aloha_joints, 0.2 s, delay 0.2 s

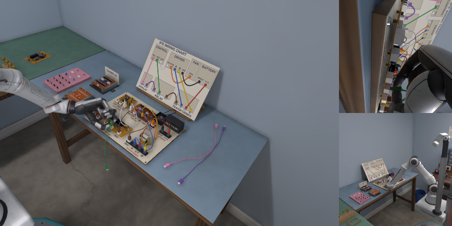R joints -27 33 113 -121 83 53, 663 5 864, 12 -91 -39, 98 6 16, 0, tips 20 53 154, 26 80 156, 9 64 89, -15 61 79, -31 60 72. Torso joints 412. Base. Camera 136 -671 1719, 62 42 -66, 63 -77 11
[-0.469, 0.567, 1.964, -2.120, 1.443, 0.921, 0.00, 0.020, 0.053, 0.154, 0.026, 0.080, 0.156, 0.009, 0.064, 0.089, -0.015, 0.061, 0.079, -0.031, 0.060, 0.072, 0.412, 0.000, 0.000, 0.000]

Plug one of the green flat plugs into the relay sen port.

[-0.467, 0.571, 1.965, -2.122, 1.443, 0.922, 0.00, 0.022, 0.065, 0.149, 0.028, 0.068, 0.150, 0.009, 0.064, 0.089, -0.015, 0.062, 0.079, -0.030, 0.059, 0.072, 0.412, 0.000, 0.000, 0.000]
